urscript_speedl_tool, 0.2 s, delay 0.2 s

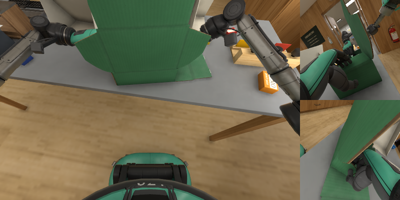R 116 355 352, -10 99 -9, -99 -9 13, 0, tips 17 42 106, 19 56 108, 7 45 63, -10 43 55, -22 42 50. L -150 311 347, 62 77 -16, -78 62 -8, 52, tips 15 -13 124, 21 -80 125, 4 -80 125, -12 -81 122, -27 -83 109. Base. Head 0 47. Camera 395, 0 89 46, 100 0 0

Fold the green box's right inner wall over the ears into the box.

speedl(in_tool([0.000, 0.000, 0.000, 0.00, 0.00, 0.00]), a=5) # right
rq_move(255) # right
set_thumb([0.000, 0.000, 0.000]) # right
set_index([0.000, 0.000, 0.000]) # right
set_middle([0.000, 0.000, 0.000]) # right
set_ring([0.000, 0.000, 0.000]) # right
set_little([0.000, 0.000, 0.000]) # right
speedl(in_tool([0.005, -0.017, 0.015, -0.22, 0.03, -0.08]), a=5) # left
rq_move(115) # left
set_thumb([0.000, 0.000, 0.000]) # left
set_index([0.000, 0.000, 0.000]) # left
set_middle([0.000, 0.000, 0.000]) # left
set_ring([0.000, 0.000, 0.000]) # left
set_little([0.000, 0.000, 0.000]) # left
set_base([0.000, 0.000, 0.00])
set_head([0.00, 0.00])
